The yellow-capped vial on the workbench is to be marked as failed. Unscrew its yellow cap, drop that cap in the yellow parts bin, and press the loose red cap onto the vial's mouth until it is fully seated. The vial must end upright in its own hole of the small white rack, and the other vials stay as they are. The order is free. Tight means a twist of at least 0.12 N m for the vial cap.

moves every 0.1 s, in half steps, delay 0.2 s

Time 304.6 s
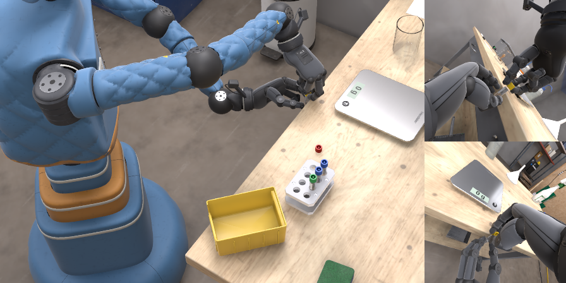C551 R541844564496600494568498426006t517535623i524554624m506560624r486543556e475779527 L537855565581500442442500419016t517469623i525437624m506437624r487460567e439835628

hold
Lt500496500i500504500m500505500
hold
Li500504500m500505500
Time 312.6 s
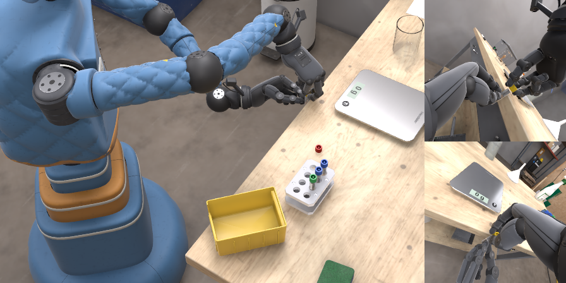C551 R541844564500600500568500426006t517535623i524553624m506561624r486543556e475778523 L536855567581500442442500419000t516459623i524448625m506450624r487459561e439835632

L503496496t501496499i500503499m500501500
L503496494t502484494i499509496m500506497
Rt499510497i500499500 L505496493t503481493i499511496m500508497r500500499
Rt499512496i500498499m500488494 Lt502486495i499507497m500506498
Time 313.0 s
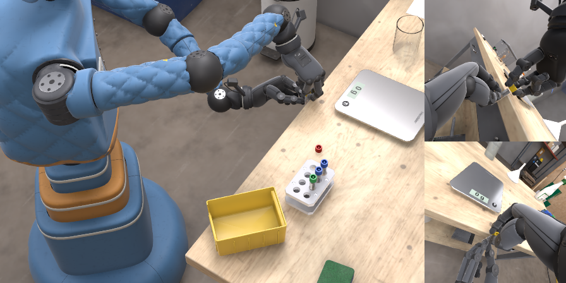C551 R541844565500600500567500426006t517535623i524553624m506561624r486543556e475778523 L537855567582500442442500418000t516460623i524448625m506451623r487459561e439835631

Rt500513496i500497499m500487494 L505496493t501491498i500504499m500503500
Rt500514495m500486493 Lt501494498i500502499m500501500r500500501
Lt501494498r500500502
L502496495r500500502
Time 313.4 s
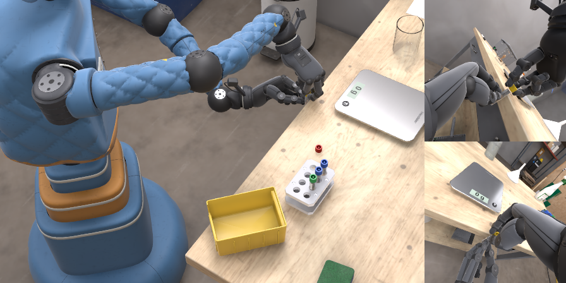C551 R541844565500600500567500426005t516536623i524553623m506561624r486543556e475779523 L537855567582500442442500418000t516460623i524450624m506453623r487459560e439835630

L492496502m500499500r500500502
Rt500512496i500499500m500487494 L483496507500506500500
Rt499509497i500501500m500489495 L483496507500518500500t501493498i500504499m500501500
L487496505499528498500t501492498
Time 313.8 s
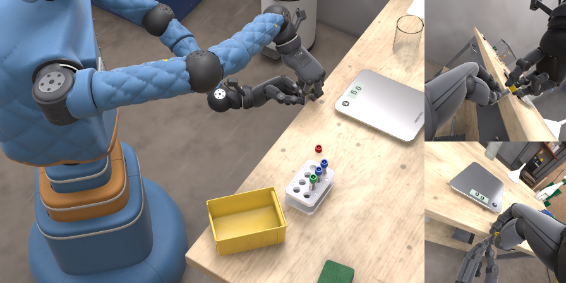C551 R541844564500600500568501426005t516536623i524552623m506561624r486543556e475779523 L536855567581500441441500419000t517459623i524449624m506451623r487459563e439836633

L490494503499532498500i500505498m500503499r500500499
R497498499 L491496500500532500500t501491497i500506498e510484544
L493496499500528500500t502490496i499506497m500504498e510482535
L496496500502524499500t502489496i499507497
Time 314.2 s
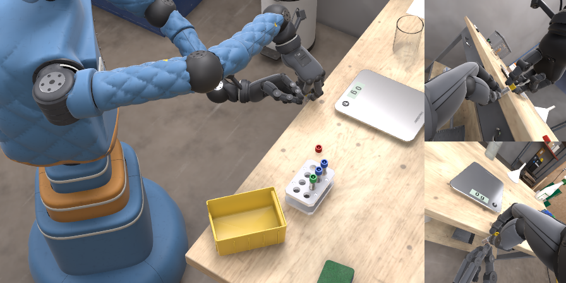C551 R541844565500600500568500426006t516535623i524553623m506561624r486543556e475778523 L533855567567500426426500433000t516458623i524449625m506451624r487459563e441835645

L496498500t501494498i500505498m500502499r500500497
L496498500500504500500t500499499i500502499m500499500
hold
L498496501r500500501
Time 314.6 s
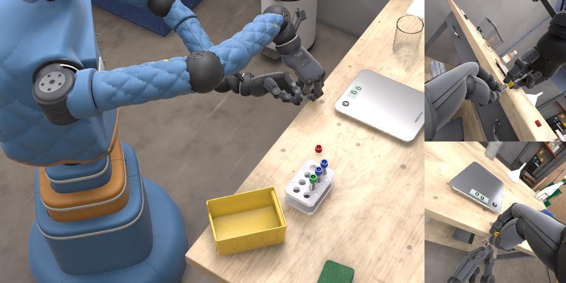C551 R541844565500600500568500426006t516535623i524553623m506561624r486543556e475779523 L533855567557500418418500443000t517458623i524448625m506451624r487459561e441833648

Lt498513501i500498500m500503497r500500501
Lt497518501i500499499m500508494
Lt495527502i500501499m500508494
Lt495531500i500503498m500507494
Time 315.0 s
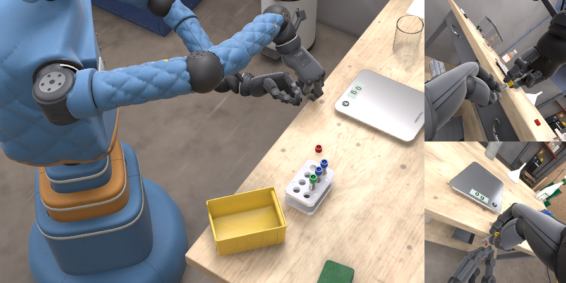C551 R541844565500600500568500426006t516535623i524553623m506561624r486543556e475778523 L532855567557500418418500443000t515465623i524448624m506452622r487459560e441833648

Lt496524499i500504497m500504495
Lt497518498i500503498m500503496
Lt498513498i500504497m500502496
Lt499511498i500504497m500502496
